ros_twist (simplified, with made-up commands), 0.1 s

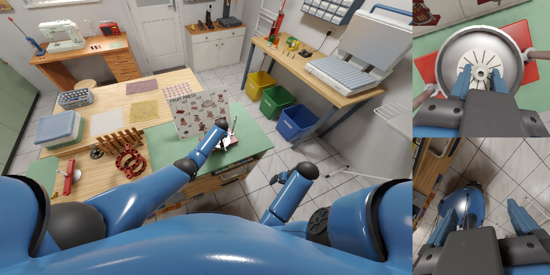R 300 -400 950, 0 0 -100, -34 -94 0, 94. L 635 -83 918, 34 -3 -94, -9 -100 0, 38. Base. Camera 101 0 1704, 56 1 -83, 1 -100 0

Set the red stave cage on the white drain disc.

right_twist: {linear: {x: 0.000, y: 0.000, z: 0.000}, angular: {x: 0.00, y: 0.00, z: 0.00}}
right_gripper: {position: 0.094}
left_twist: {linear: {x: 0.034, y: 0.039, z: 0.115}, angular: {x: -0.01, y: 0.25, z: 0.00}}
left_gripper: {position: 0.038}
cmd_vel: {linear: {x: 0.000, y: 0.000}, angular: {z: 0.00}}
